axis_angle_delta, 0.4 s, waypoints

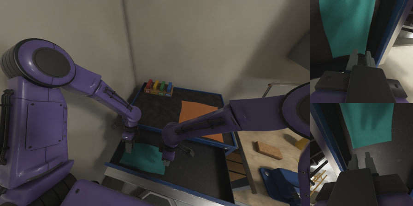R 303 7 946, -21 1 -98, 98 0 -21, 23. L 310 212 944, -45 0 -89, -89 0 45, 23. Base. Head 15 45. Camera 128 22 1525, 68 18 -71, 26 -97 0

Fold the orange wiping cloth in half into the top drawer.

right position: 6.7 -6.3 6.3; rotation: -0.42 -0.91 -0.03 0.6
left position: 6.3 -6.1 6.7; rotation: -0.48 -0.88 0.00 1.3
base: 0.0 0.0 0.0
head: -0.1 -0.1
